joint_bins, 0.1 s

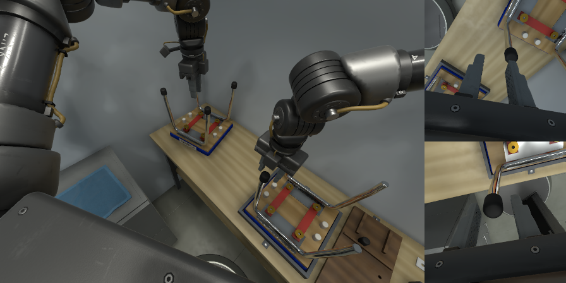R joints 114 7 -107 119 -67 14 49, 411 -50 325, 0 0 -100, -46 -89 0, 40. L joints 123 21 -126 81 -72 34 -125, 601 250 410, 0 -1 -100, 100 -2 0, 29. Torso joints 821. Base. Camera 124 26 753, 61 21 -76, 32 -95 0

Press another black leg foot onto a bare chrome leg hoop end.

131 138 126 128 126 132 117 94 128 128 128 128 128 128 128 68 128 128 128 128
